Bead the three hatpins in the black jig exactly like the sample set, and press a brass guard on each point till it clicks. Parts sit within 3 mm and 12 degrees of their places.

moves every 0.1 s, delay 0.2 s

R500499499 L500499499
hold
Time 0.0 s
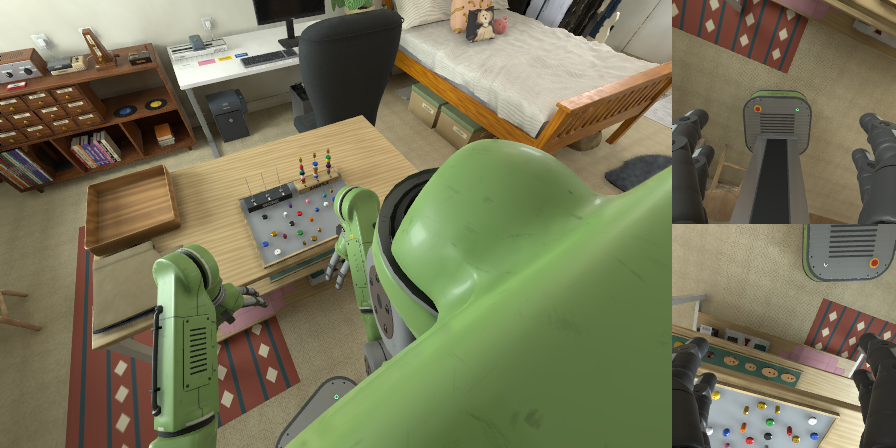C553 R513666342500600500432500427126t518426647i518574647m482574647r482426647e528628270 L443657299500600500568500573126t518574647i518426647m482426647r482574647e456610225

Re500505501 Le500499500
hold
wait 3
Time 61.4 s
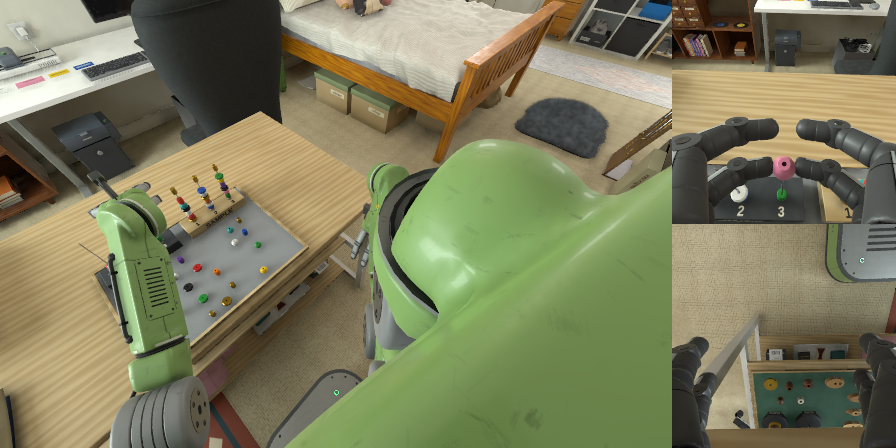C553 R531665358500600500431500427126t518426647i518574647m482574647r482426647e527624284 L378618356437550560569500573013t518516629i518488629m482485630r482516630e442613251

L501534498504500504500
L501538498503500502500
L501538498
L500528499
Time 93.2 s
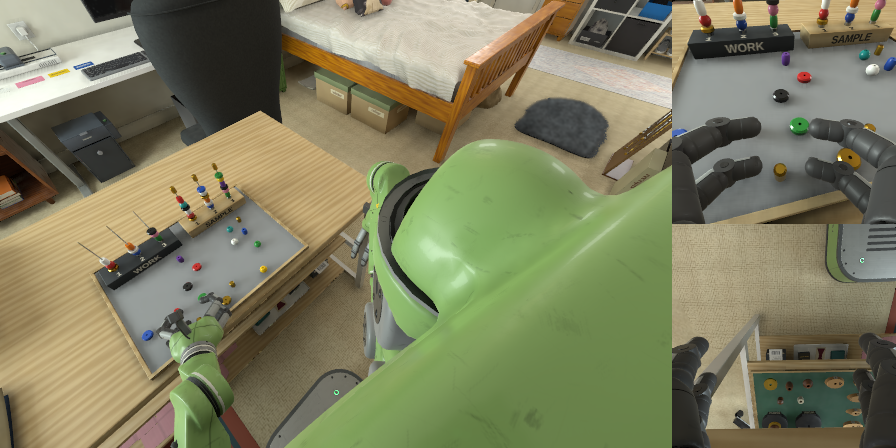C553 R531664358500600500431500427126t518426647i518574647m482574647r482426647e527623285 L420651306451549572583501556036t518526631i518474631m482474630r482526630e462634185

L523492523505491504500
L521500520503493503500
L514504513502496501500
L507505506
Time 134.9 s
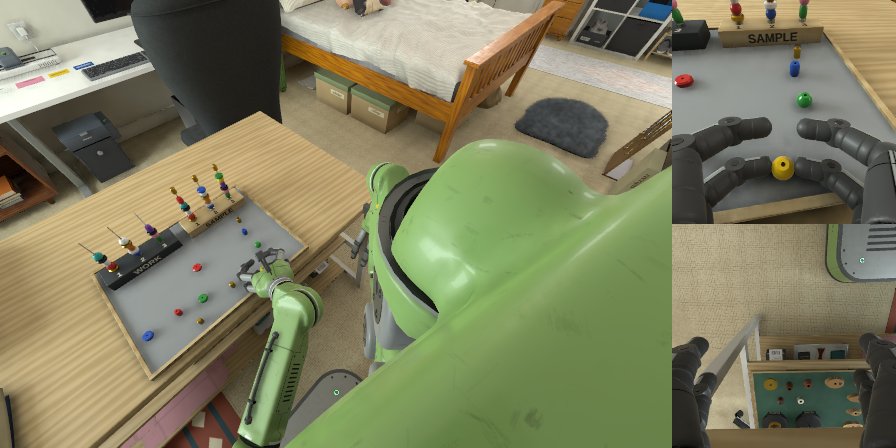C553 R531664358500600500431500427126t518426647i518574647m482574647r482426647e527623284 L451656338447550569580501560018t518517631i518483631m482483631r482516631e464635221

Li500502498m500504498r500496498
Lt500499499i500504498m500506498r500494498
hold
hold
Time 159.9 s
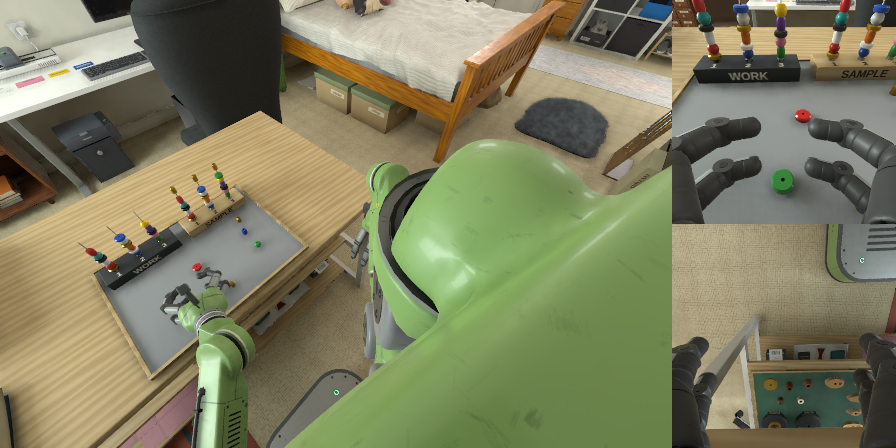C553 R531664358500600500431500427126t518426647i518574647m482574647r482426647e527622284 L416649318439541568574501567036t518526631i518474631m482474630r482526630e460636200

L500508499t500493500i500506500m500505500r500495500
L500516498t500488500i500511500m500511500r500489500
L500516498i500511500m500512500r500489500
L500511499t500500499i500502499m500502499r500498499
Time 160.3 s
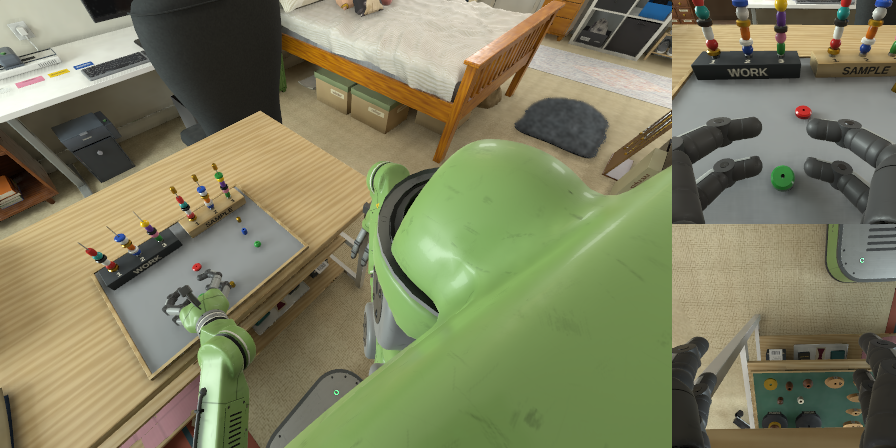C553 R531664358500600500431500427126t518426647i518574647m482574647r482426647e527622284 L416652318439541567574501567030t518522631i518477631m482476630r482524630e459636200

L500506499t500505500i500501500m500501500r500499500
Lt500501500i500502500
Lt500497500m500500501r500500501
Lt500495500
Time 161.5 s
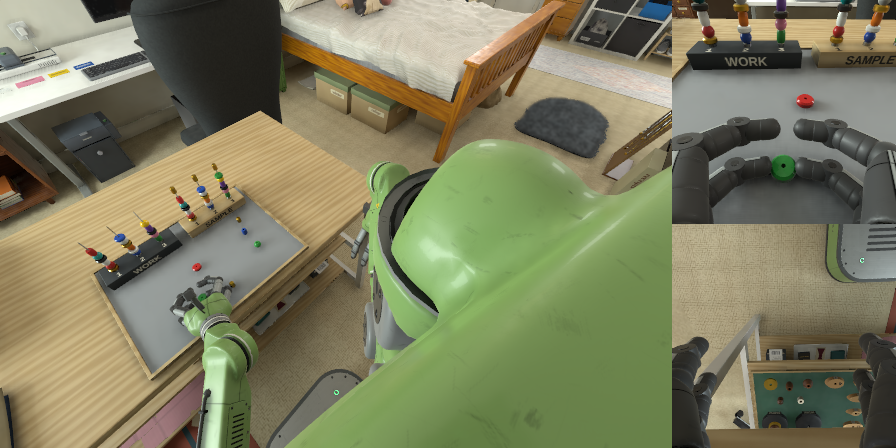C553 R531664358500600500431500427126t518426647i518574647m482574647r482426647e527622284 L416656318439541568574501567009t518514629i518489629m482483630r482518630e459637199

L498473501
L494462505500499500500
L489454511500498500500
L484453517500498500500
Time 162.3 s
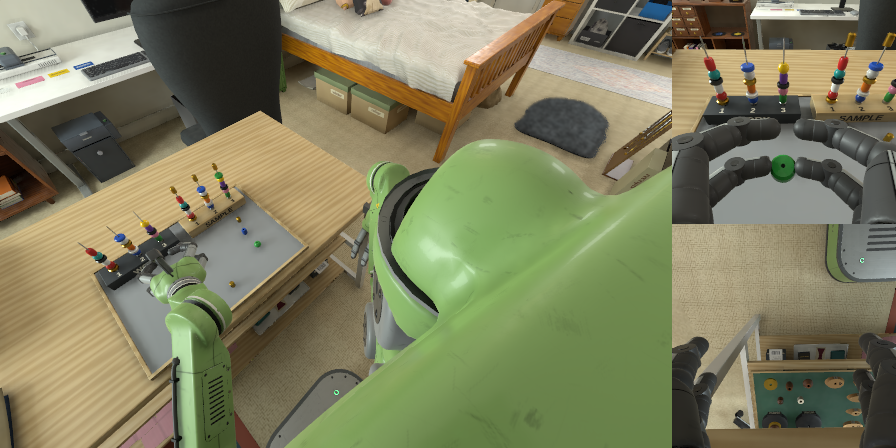C553 R531664358500600500431500427126t518426647i518574647m482574647r482426647e527622284 L407628327437541566572501569009t518514629i518489629m482482631r482517630e458633213

L467474533500498500500
L467481532501498500500
L469488530501498500500
L477494522
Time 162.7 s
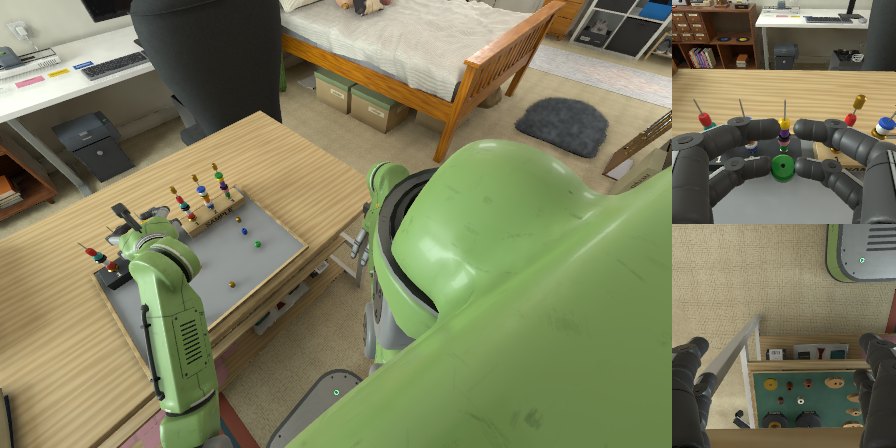C553 R531664358500600500431500427126t518426647i518574647m482574647r482426647e527622284 L393616342434541563569501572009t518514629i518489629m482482631r482517630e452626233

L485498513
L493501505
L498501501
L500499499
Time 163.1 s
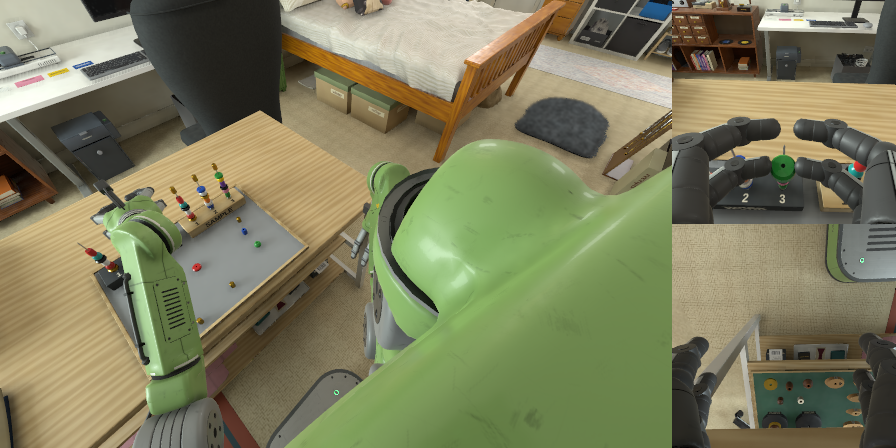C553 R531664358500600500431500427126t518426647i518574647m482574647r482426647e527622284 L384614350433541562568500573009t518514629i518489629m482482631r482517630e447621244

hold
hold
L495500503
L491500508
L490500509
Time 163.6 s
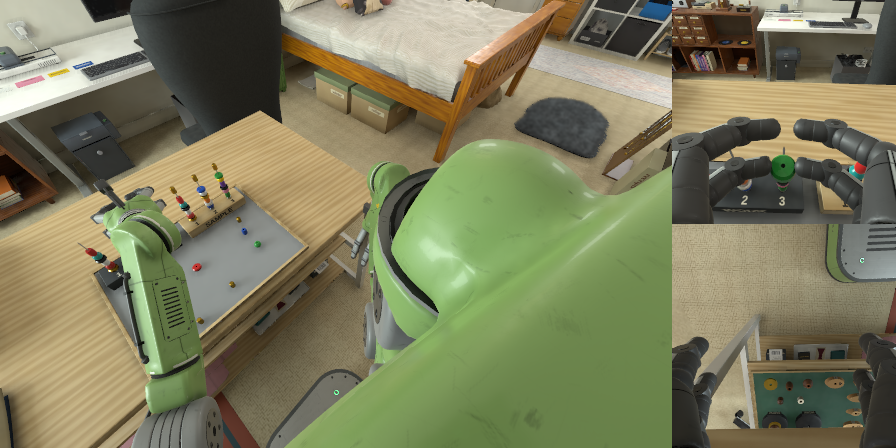C553 R531664358500600500431500427126t518426647i518574647m482574647r482426647e527622284 L384614351433541562568500573009t518514629i518489629m482482631r482517630e446620245

L491500508
L494501504
L497502501
L499502499
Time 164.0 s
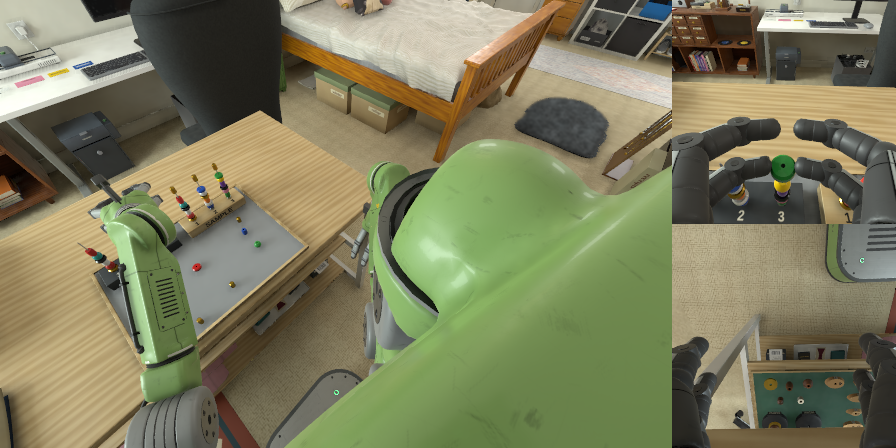C553 R531664358500600500431500427126t518426647i518574647m482574647r482426647e527622284 L380614355433541562568500573009t518514629i518489629m482482631r482517630e444618248

L500502499
L500503499
L500505499
L501512498
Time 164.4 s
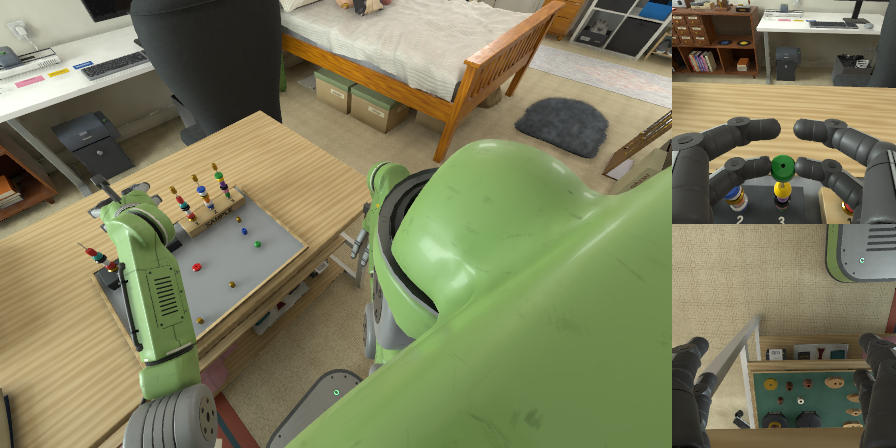C553 R531664358500600500431500427126t518426647i518574647m482574647r482426647e527622284 L379616356433541562568500573009t518514629i518489629m482482631r482517630e444619249

L501518498
L500518499
L500514499
L500507498
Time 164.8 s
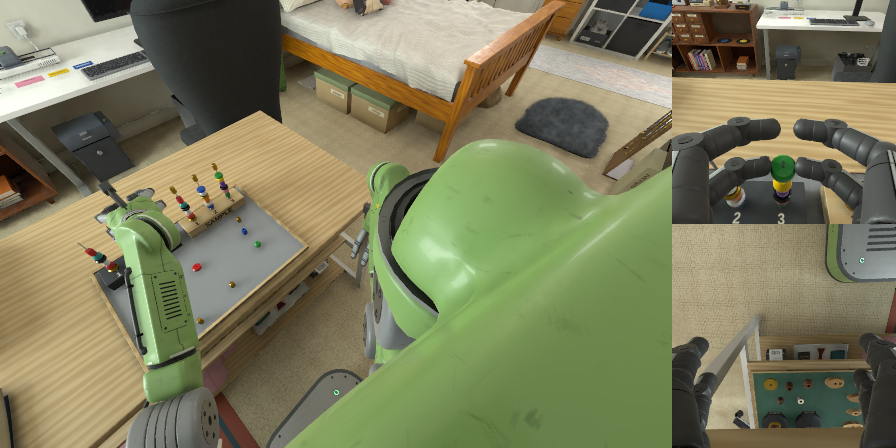C553 R531664358500600500431500427126t518426647i518574647m482574647r482426647e527622284 L379621356433541562568500573009t518514629i518489629m482482631r482517630e444620247

L500502498
hold
hold
hold
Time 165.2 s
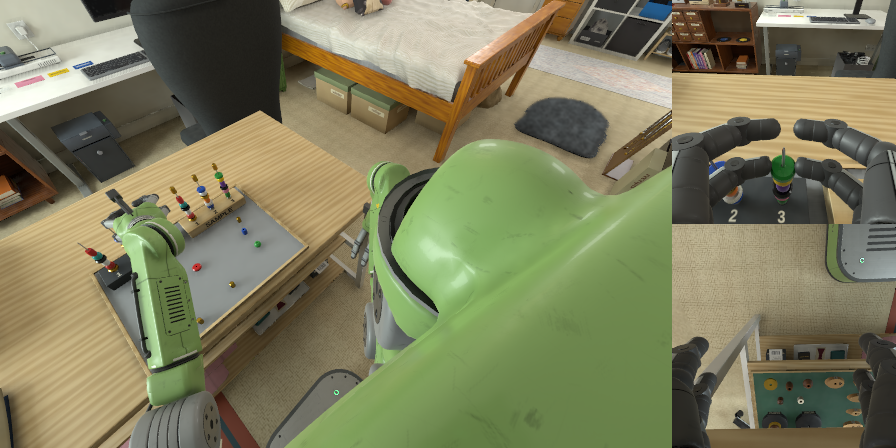C553 R531664358500600500431500427126t518426647i518574647m482574647r482426647e527622284 L379625356433541562568500573009t518514629i518489629m482482631r482517630e445621247

L502499497t500501500i500499500m500504498r500496498
L506499494t500503500i500495501m500501499r500499499
L512499488t500505501i500492502m500498500r500502500
L519500484t500505501i500491501m500497500r500504500
L528504491499501499500i500494501r500504501
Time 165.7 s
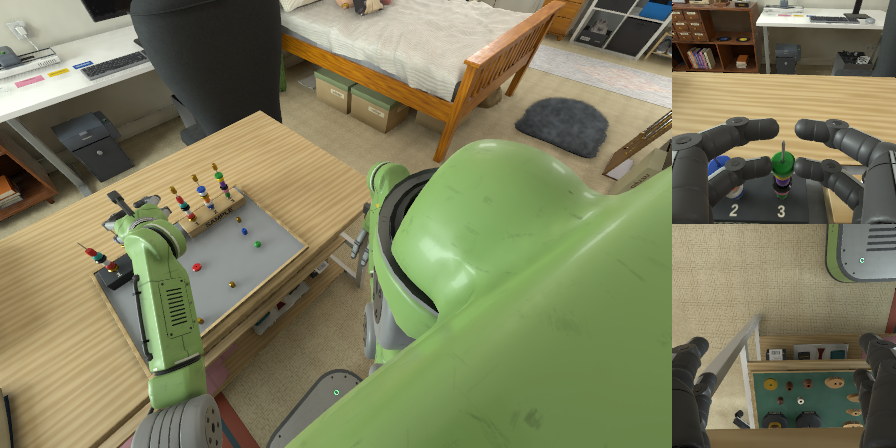C553 R531664358500600500431500427126t518426647i518574647m482574647r482426647e527622284 L381625354434541562569500573013t518516630i518487629m482483630r482516630e445622246

L536509503m500498500
L540513516498502499500
L542516525498502498500
L541518529498502497500
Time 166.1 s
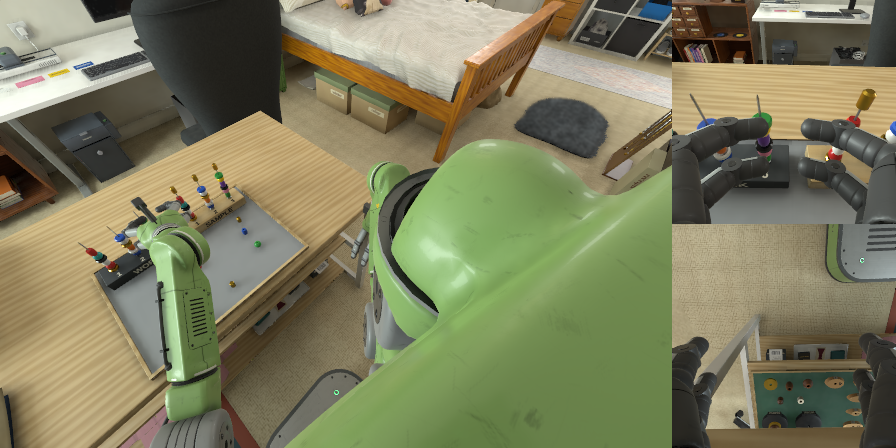C553 R531664358500600500431500427126t518426647i518574647m482574647r482426647e527622284 L396629355435543563570501571024t518520630i518480630m482480630r482520631e451625243

L540520530498503497500
L538520530498503498500
L535521529498503498500
L531523527498503498500
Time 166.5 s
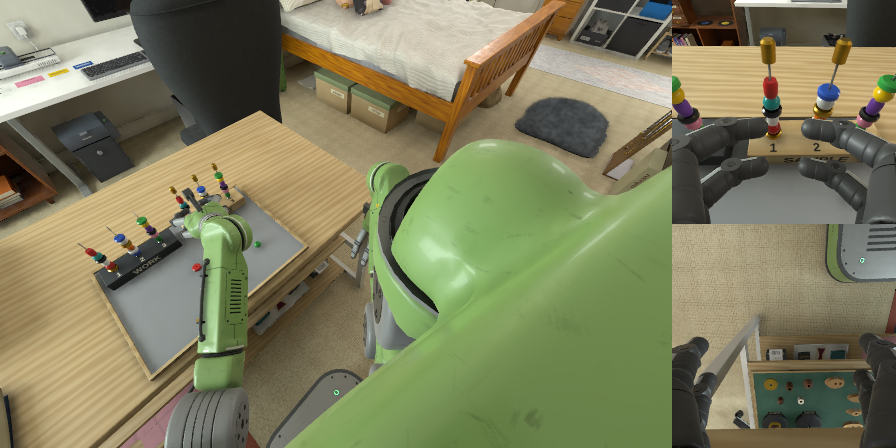C553 R531664358500600500431500427126t518426647i518574647m482574647r482426647e527622284 L412637366438547563572501569025t518520630i518480630m482480630r482520631e455622249

L526522522499502498500
L517518514
L507513506500501499500
L502507501
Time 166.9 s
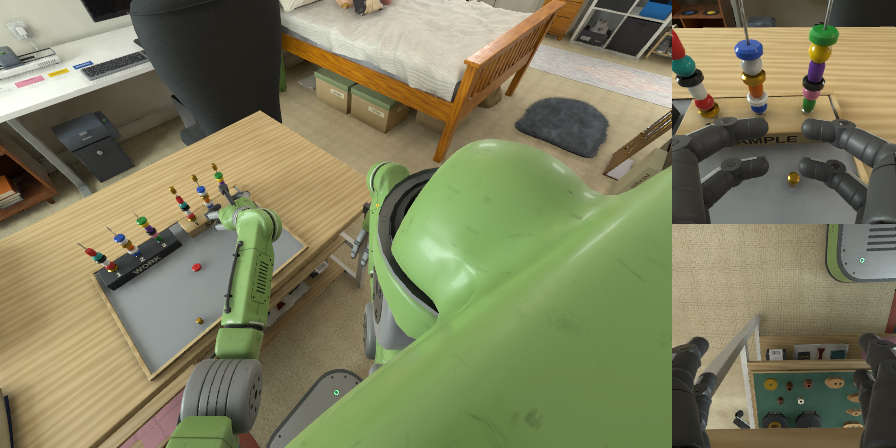C554 R531664358500600500431500427126t518426647i518574647m482574647r482426647e527622284 L425648378441550564574501568025t518520630i518480630m482480630r482520631e460616261

hold
hold
hold
hold
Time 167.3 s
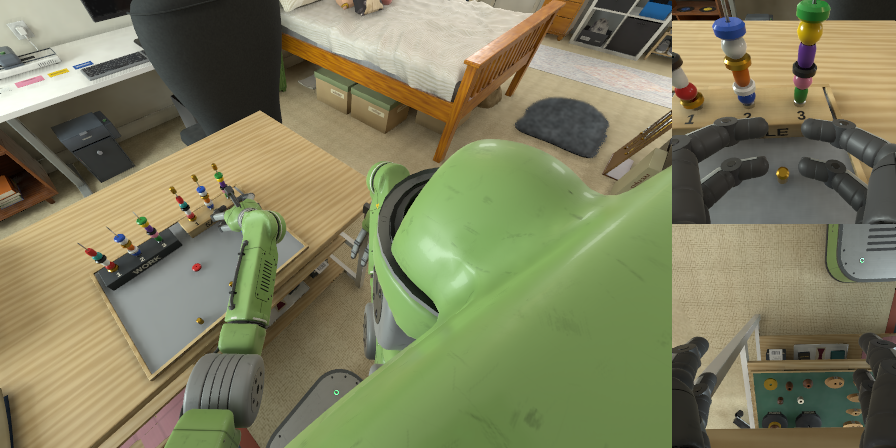C553 R531664358500600500431500427126t518426647i518574647m482574647r482426647e527622284 L426650379442550564574500567025t518520630i518480630m482480630r482520631e461616261

hold
L500498499
hold
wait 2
L500505498t500494500i500505500m500505500r500495500
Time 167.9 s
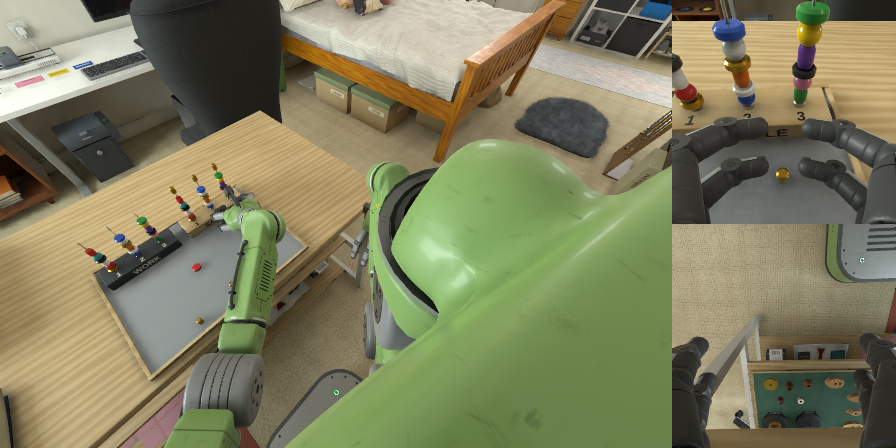C553 R531664358500600500431500427126t518426647i518574647m482574647r482426647e527622284 L426650379442550564574500567025t518520630i518480630m482480630r482520631e461616261

L500512498
L500512499i500505500r500495500
L500508499t500497500i500505500m500505500r500495500
L500504498t500498500i500505500m500505500r500495500
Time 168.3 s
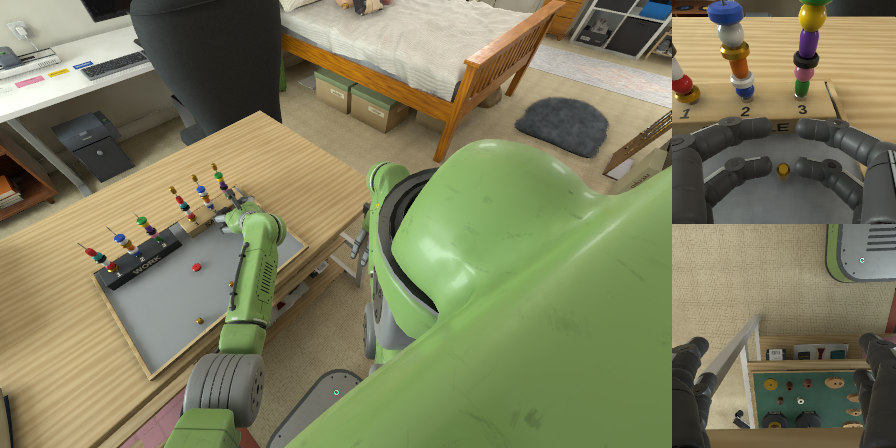C553 R531664358500600500431500427126t518426647i518574647m482574647r482426647e527622284 L426653379442550564574500567016t518515631i518484630m482484630r482517631e460616261

L500501498t500498500
Lt500499500i500501500m500501500r500499500
Lt500500499i500502498m500503498r500497498
Li500503498r500496497
Lt500498499i500504499m500505498r500494498
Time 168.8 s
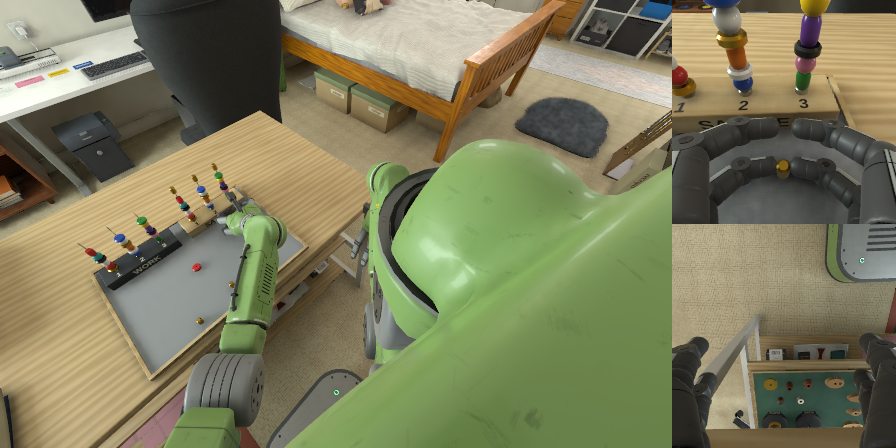C553 R531664358500600500431500427126t518426647i518574647m482574647r482426647e527622284 L426655379442550564574500567008t518513631i518489630m482487631r482513631e460617261

Li500503499r500495498
hold
hold
L500495499
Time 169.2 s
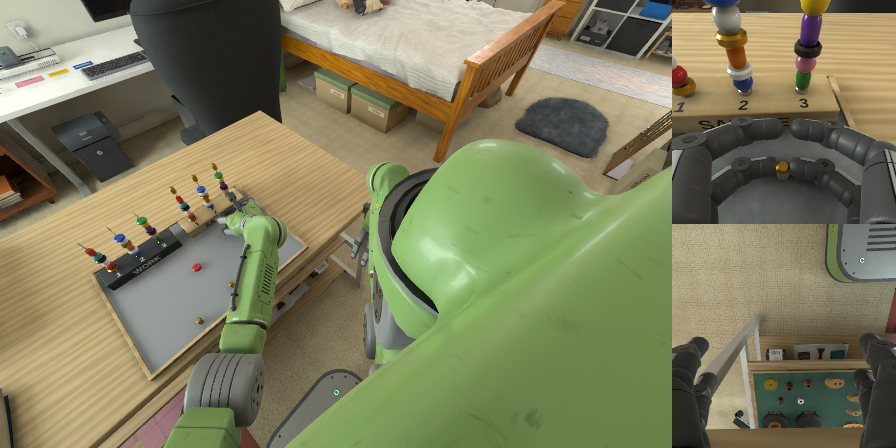C553 R531664358500600500431500427126t518426647i518574647m482574647r482426647e527622284 L426655379442550564574500567004t518511629i518492629m482488630r482512630e460617261

L499489498
L496476495
L491464491
L482460483500499500500
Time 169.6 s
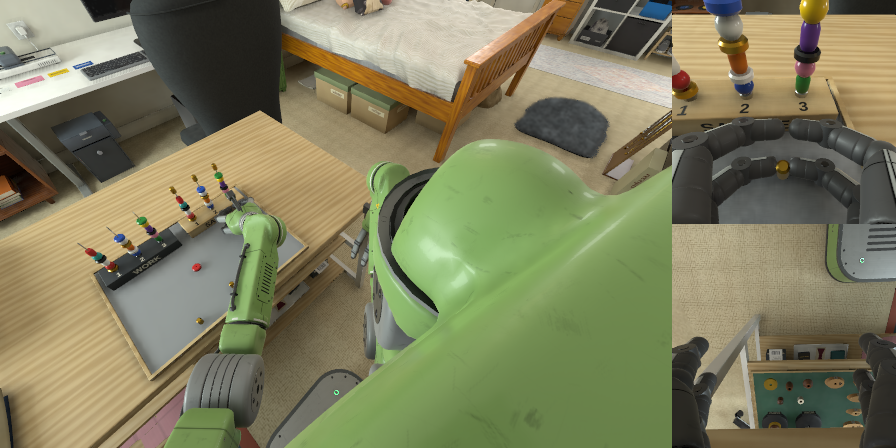C554 R531664358500600500431500427126t518426647i518574647m482574647r482426647e527622284 L425652378442550564574500567002t518511629i518492628m482488630r482512630e460617260

L473463475
L467467470500498500500
L464471468
L462474467500498501500
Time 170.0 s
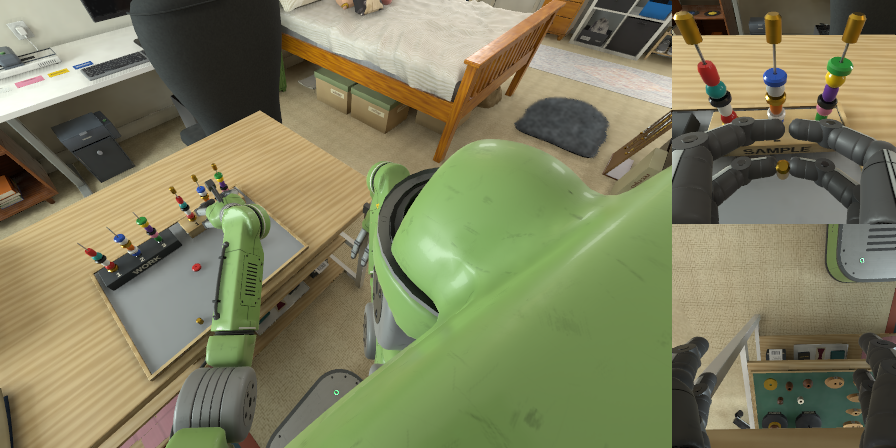C553 R531664358500600500431500427126t518426647i518574647m482574647r482426647e527622284 L418637372442551564574500567002t518511629i518492628m482488630r482512630e457618256

L461477467500497501500
L461479467
L461481466500498500500
L460482466500498500500
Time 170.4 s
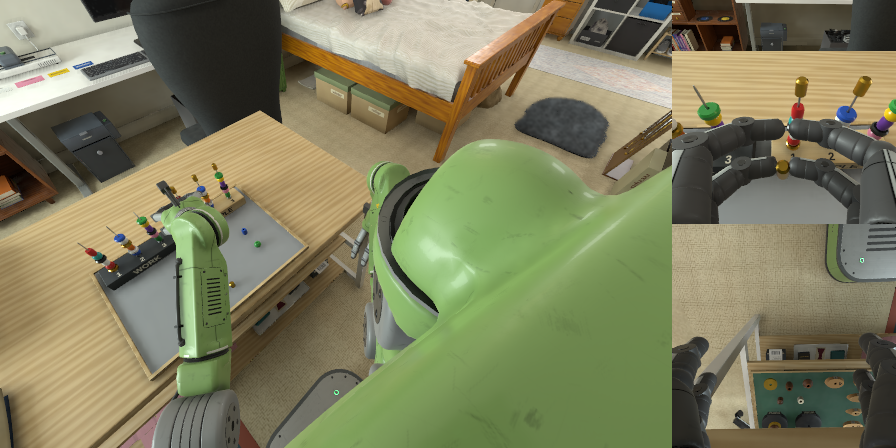C553 R531664358500600500431500427126t518426647i518574647m482574647r482426647e527622284 L402626358440550562572500569002t518511629i518492628m482488630r482512630e452620247

L459483466500498500500
L459485466500498500500
L459486467500498500500
L461489471500498500500
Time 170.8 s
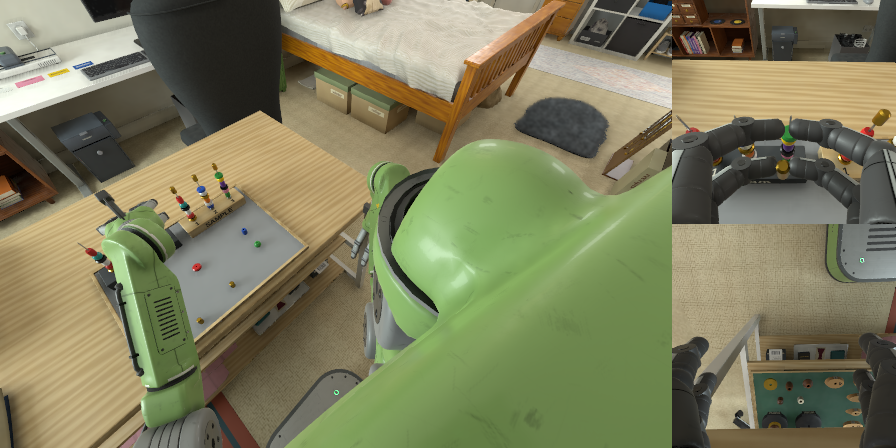C553 R531664358500600500431500427126t518426647i518574647m482574647r482426647e527622284 L384618344439550561571500571002t518511629i518492628m482488630r482512630e446621240

L464491476
L474495485
L484498493
L492499497
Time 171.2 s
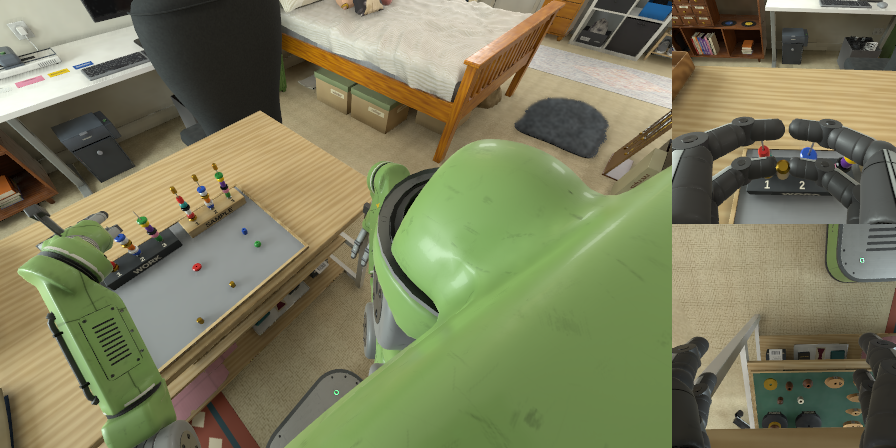C553 R531664358500600500431500427126t518426647i518574647m482574647r482426647e527622284 L365613331438550560569500572002t518511629i518492628m482488630r482512630e439620236

hold
hold
hold
hold
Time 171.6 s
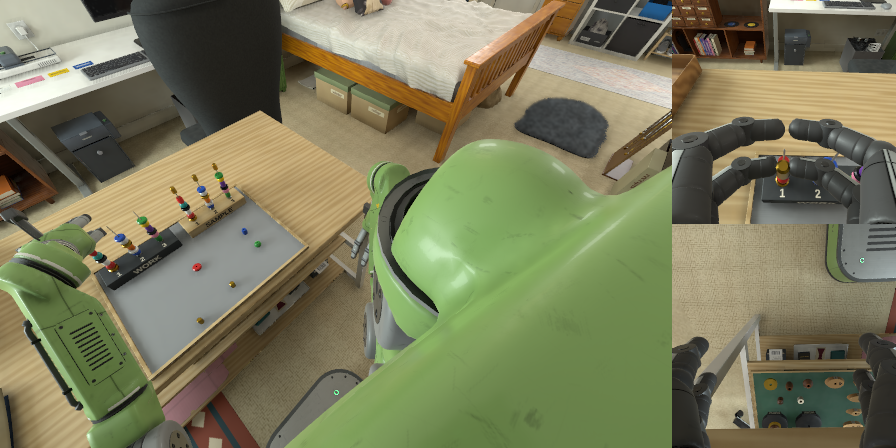C553 R531664358500600500431500427126t518426647i518574647m482574647r482426647e527622284 L362613330437550560569500572002t518511629i518492628m482488630r482512630e438620236

hold
L501501499
hold
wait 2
L496499503
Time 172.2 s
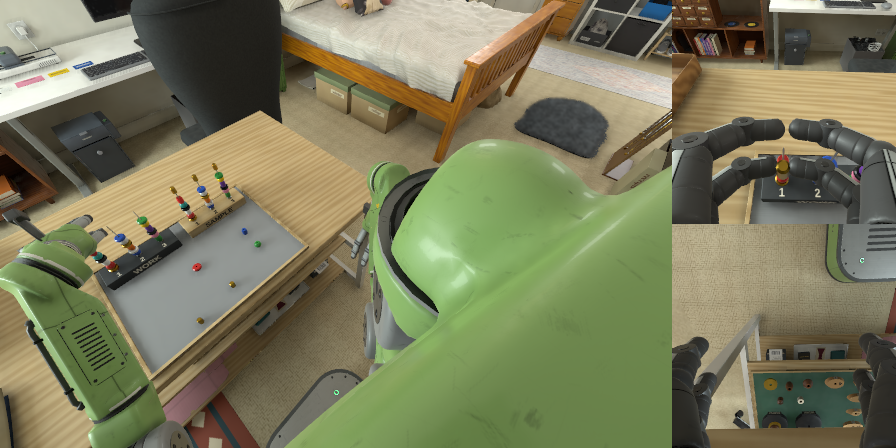C553 R531664358500600500431500427126t518426647i518574647m482574647r482426647e527622284 L363613330437550560569500572002t518511629i518492628m482488630r482512630e438620236

L491499508
L490500509
L491501508
L494501505
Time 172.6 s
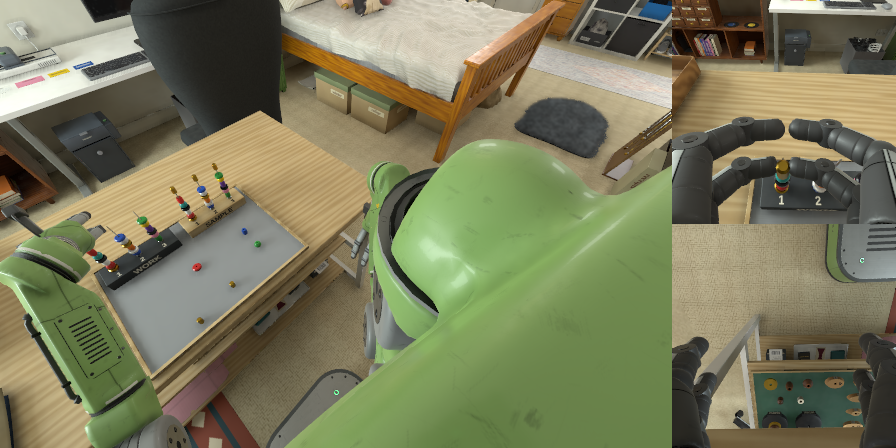C553 R531664358500600500431500427126t518426647i518574647m482574647r482426647e527622284 L360613333437550559569500572002t518511629i518492628m482488630r482512630e437619238

L498502501
L500502499
L500502499
L500503499
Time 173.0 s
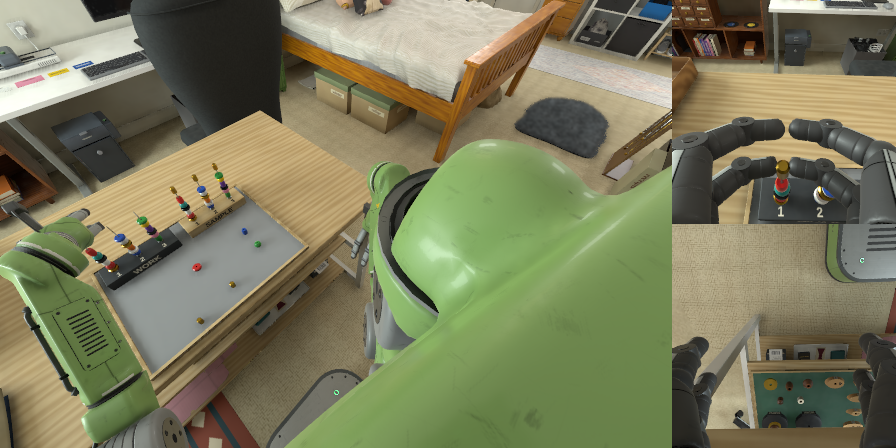C553 R531664358500600500431500427126t518426647i518574647m482574647r482426647e527622284 L358615335437550559569500572002t518511629i518492628m482488630r482512630e435618240

L500503499
L500504498
L501504498
hold
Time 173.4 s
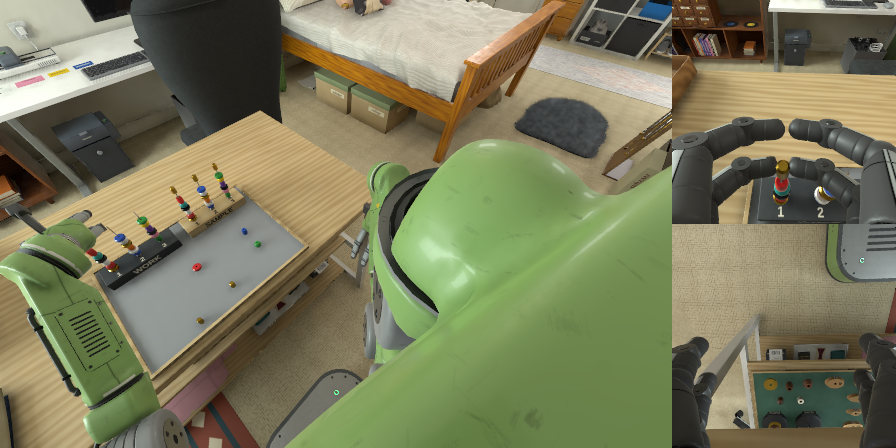C553 R531664358500600500431500427126t518426647i518574647m482574647r482426647e527622284 L358616335437550560569500572002t518511629i518492628m482488630r482512630e436618240

hold
hold
Lt500501500i500499500m500504498r500496498
Lt500502500i500496501m500501499r500499499
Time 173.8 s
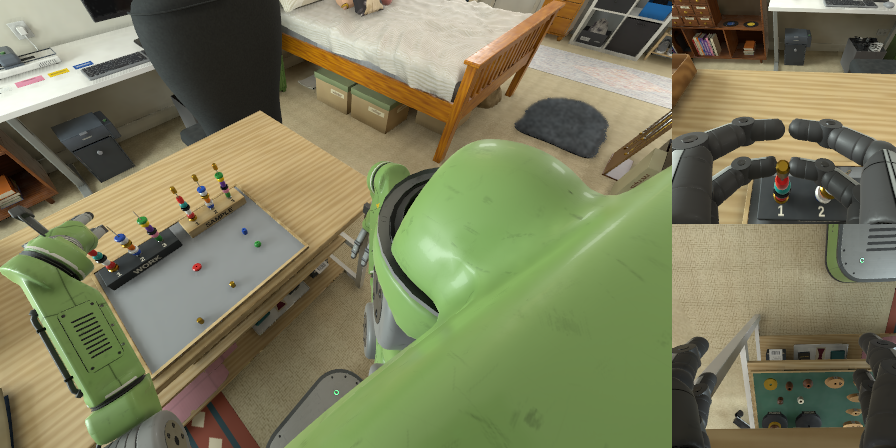C553 R531664358500600500431500427126t518426647i518574647m482574647r482426647e527622284 L358617335437550560569500572002t518511629i518492628m482488631r482512630e436619239

Lt500504501i500493502m500498500r500503500
Lt500504501i500493502m500497500r500504500
Lm500497500r500504500
Li500497501
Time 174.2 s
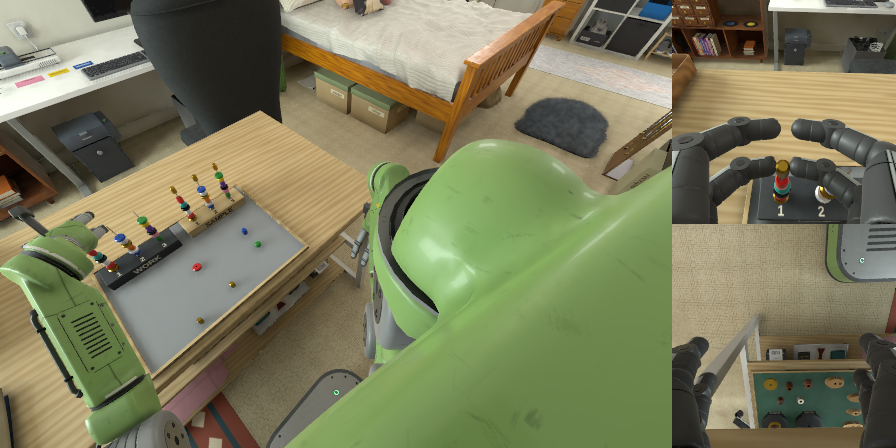C553 R531664358500600500431500427126t518426647i518574647m482574647r482426647e527622284 L358617335437550560569500572010t518514630i518488629m482486631r482513631e436619239

Lr500501500
hold
L500498499
L500496499
L500493499
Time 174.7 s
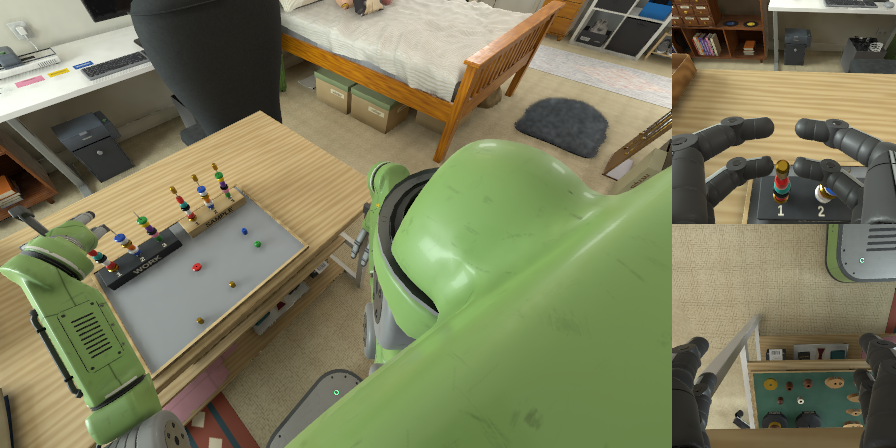C553 R531664358500600500431500427126t518426647i518574647m482574647r482426647e527622284 L358617335437550560569500572015t518516630i518484631m482484631r482516631e436619239

L500491499
L500492499
hold
hold
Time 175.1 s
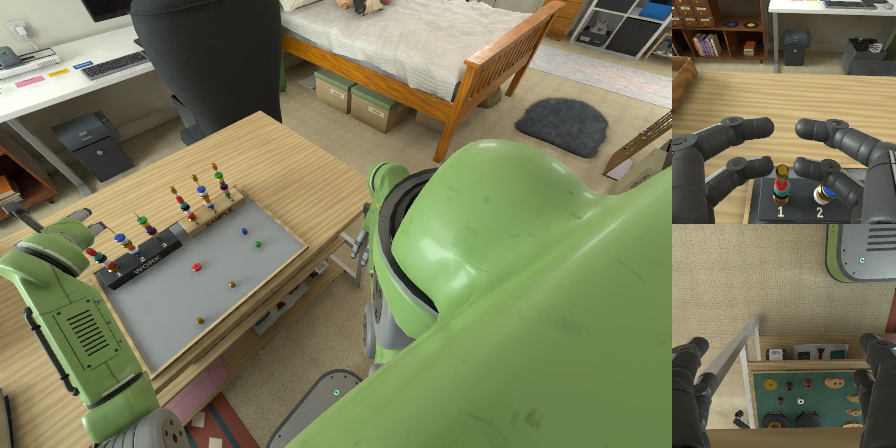C553 R531664358500600500431500427126t518426647i518574647m482574647r482426647e527622284 L358614335437550560569500572016t518516630i518484631m482484631r482516631e435618240

hold
Lt500495500i500505500m500505500r500495500
hold
Lt500495500i500505500m500505500r500495500
Lt500497500i500505500m500505500r500495500
Lt500497500i500505500m500505500r500495500
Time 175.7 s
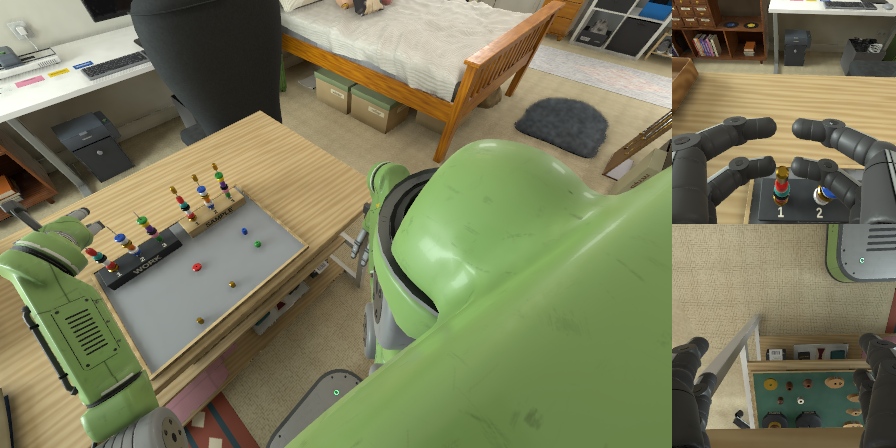C553 R531664358500600500431500427126t518426647i518574647m482574647r482426647e527622284 L358614335437550559569500572009t518512630i518487631m482487631r482513631e435618240

Lt500497500i500505500m500505500r500495500
Lt500496500i500505500m500505500r500495500
Lt500496500
Lt500499499i500504498m500504498r500496498
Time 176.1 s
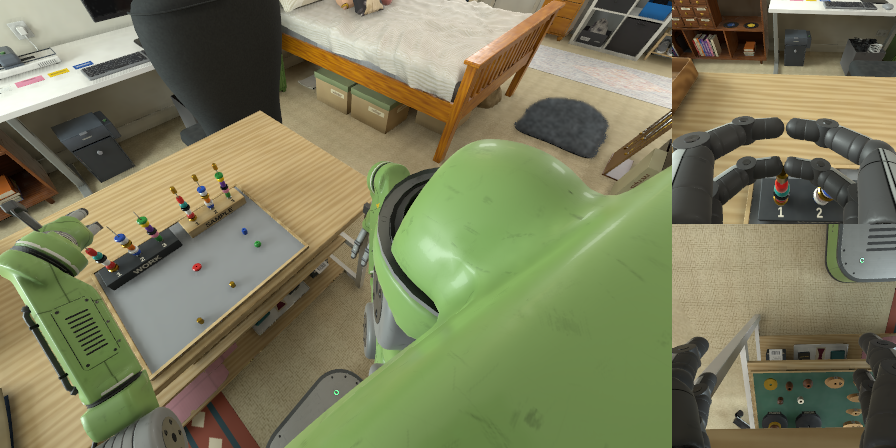C553 R531664358500600500431500427126t518426647i518574647m482574647r482426647e527622284 L358614335437550560569500572000t518508630i518493631m482492631r482508631e435618240

Lt500498498i500505497m500505497r500495497
L500500498
L500502498
L500503499
L501504499
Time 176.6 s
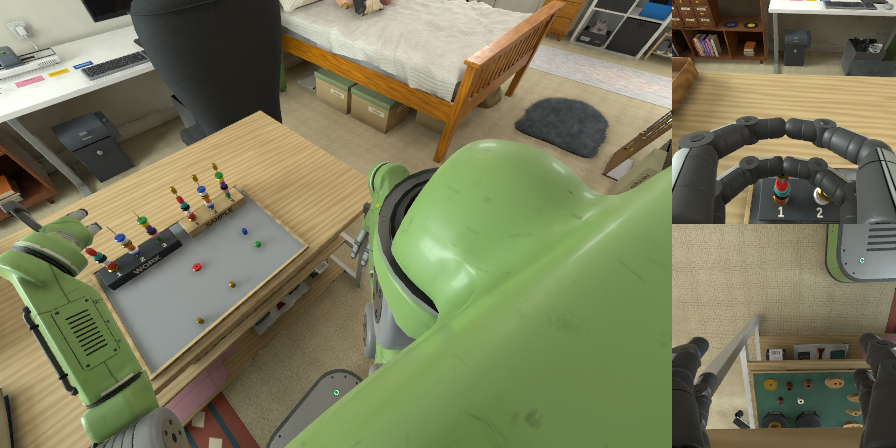C553 R531664358500600500431500427126t518426647i518574647m482574647r482426647e527622284 L358614335437550560569500572000t518507630i518495631m482494631r482506631e435618240

L501506499t500498499r500496498
L500508499m500504498
L500510499
L500512499r500497498
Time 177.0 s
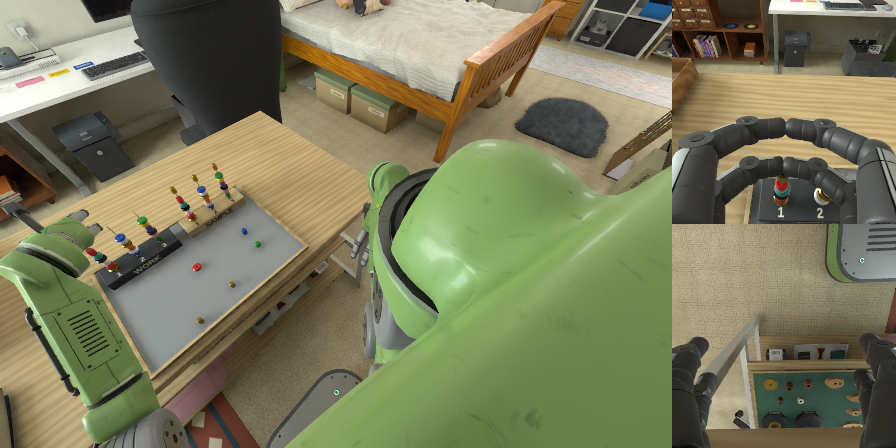C553 R531664358500600500431500427126t518426647i518574647m482574647r482426647e527622284 L357615335437550560569500572000t518507630i518495631m482494631r482506631e435618240

L500513499t500499499i500503498m500503498
L501512499499499499500
hold
L501512498499500499500
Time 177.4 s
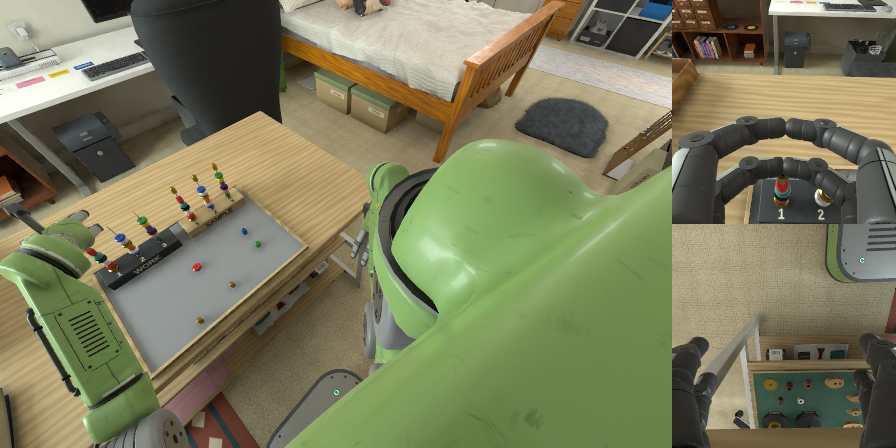C553 R531664358500600500431500427126t518426647i518574647m482574647r482426647e526623285 L357615335437549560569500573000t518507630i518495631m482494630r482506630e435618240

Lm500503499r500498499
hold
L501508498t500500499i500501498m500501499r500500499
L501501498t500506500i500494500m500494501r500507501
L507497494t500512500i500486500m500486501r500514501
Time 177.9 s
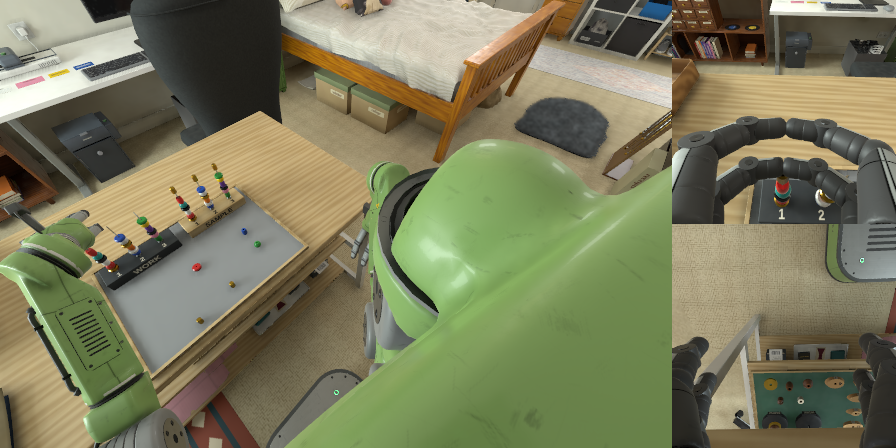C553 R531664358500600500431500427126t518426647i518574647m482574647r482426647e526622284 L357615335436549559569501573000t518508630i518495631m482494630r482506630e435618240

L518497487t500513501i500485500m500484501r500515501
L530501480i500489500m500487500
L539508476500501500500t500503500m500494500r500505500
L544515475500502500500m500499500
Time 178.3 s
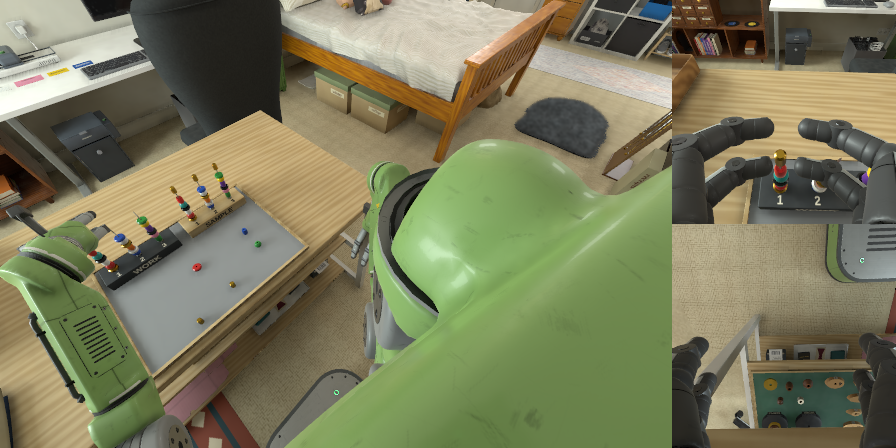C554 R531664358500600500431500427126t518426647i518574647m482574647r482426647e527622284 L363615331437551559569501573021t518520631i518482630m482481631r482519631e438619238

L546518476
L545520477500501500500r500499500
L545521478500502500500m500501500
L545523478500502500500
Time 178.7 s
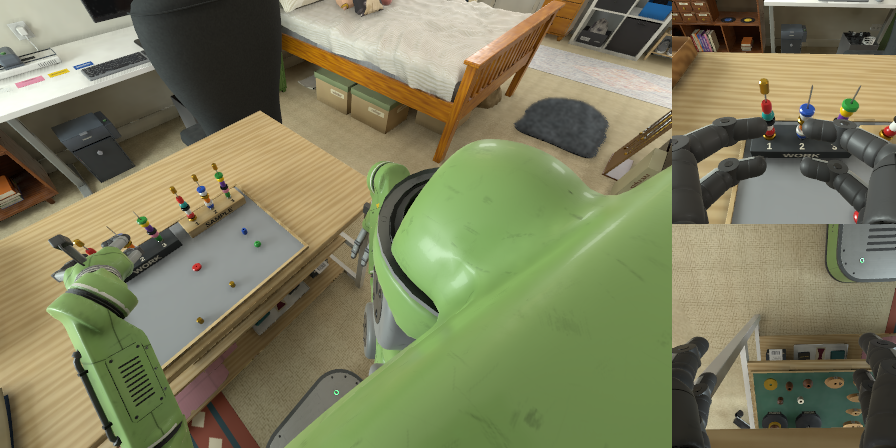C553 R531664358500600500431500427126t518426647i518574647m482574647r482426647e527622284 L382621321438550560570501571026t518521631i518479630m482478631r482522631e449626225

L545524478500502500500m500501500
L544526479500502500500m500501500
L543529480500502500500
L539531482500502500500
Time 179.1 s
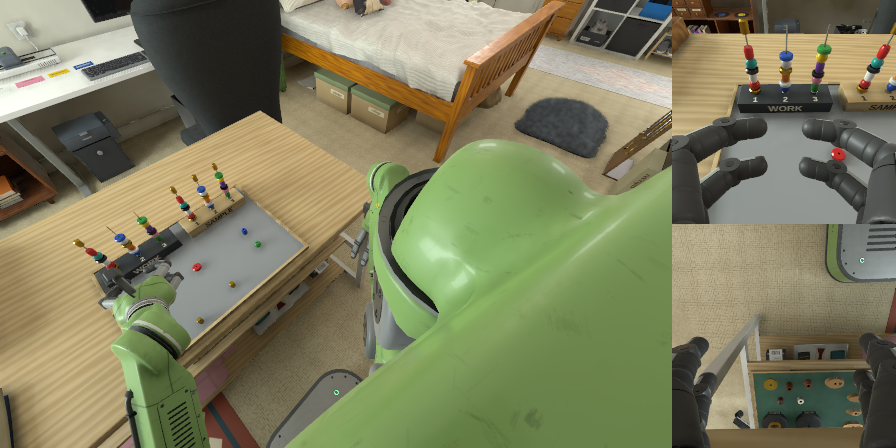C553 R531664358500600500431500427126t518426647i518574647m482574647r482426647e527622284 L404633311440550562572501569026t518521631i518479630m482479630r482521630e460632203

L532532485500502499500
L522529490
L511521495
L504513498
